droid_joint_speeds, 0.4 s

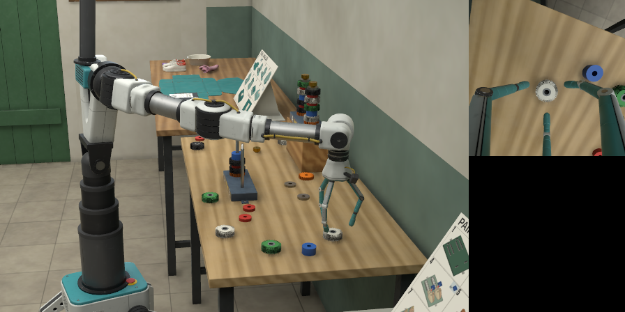R joints 84 66 -79 32 -94 87 -7, 539 -721 52, 0 0 -100, -88 47 0, 86, tips 0 -49 199, 43 24 199, -43 25 200. Torso joints 304. Base. Camera -484 -2219 917, 40 85 -34, 91 -42 0

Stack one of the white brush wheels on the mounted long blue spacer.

[-0.11, -0.01, 0.01, 0.00, 0.05, -0.09, 0.01, 0.57, 0.000, 0.011, 0.000, -0.015, -0.006, 0.000, 0.011, -0.005, 0.000, 0.000, 0.000, 0.000, 0.000]
